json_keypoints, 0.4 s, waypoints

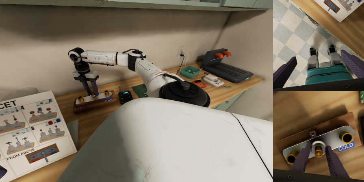R 528 -433 86, 0 0 -100, -98 -18 0, 44. L 304 28 324, 0 0 -100, 0 -100 0, 128. Base. Head -71 39. Camera 97 -81 496, 25 -73 -63, -95 -32 0
{"right": {"points": [528.1, -432.6, 206.1, 559.1, -427.4, 86.0, 496.4, -438.9, 86.2]}, "left": {"points": [303.8, 28.7, 444.3, 304.0, -45.5, 324.4, 303.8, 102.5, 324.1]}, "base": [0.0, 0.0, 0.000], "head": [-1.246, 0.688]}

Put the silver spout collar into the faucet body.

{"right": {"points": [527.6, -432.5, 188.1, 554.1, -428.2, 68.1, 501.0, -438.0, 68.2]}, "left": {"points": [303.7, 28.8, 444.3, 303.9, -45.4, 324.4, 303.6, 102.6, 324.2]}, "base": [0.1, 0.0, 0.000]}
